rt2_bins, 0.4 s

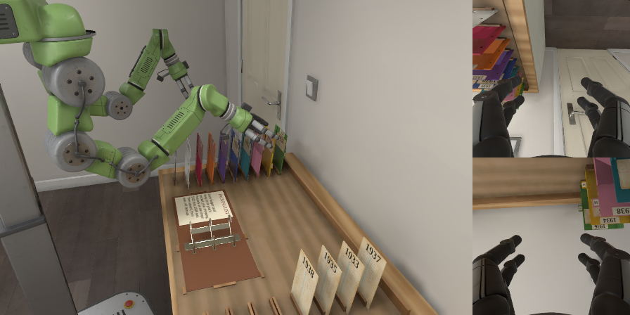R 638 -235 251, 77 -28 -58, 36 93 2, 94, tips 18 -55 147, 18 55 146, -18 55 147, -18 -55 147. L 590 219 288, 39 -15 -91, 35 94 0, 94, tips 18 55 147, 18 -55 147, -18 -55 147, -18 54 147. Base. Camera -48 -1060 719, 50 73 -46, 82 -57 -1

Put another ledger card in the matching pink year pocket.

0 98 60 122 129 136 129 65 128 128 128 128 128 128 128 128 128 128 128 128 128 128 128 128 128 128 65 128 128 128 128 128 128 128 128 128 128 128 128 128 128 128
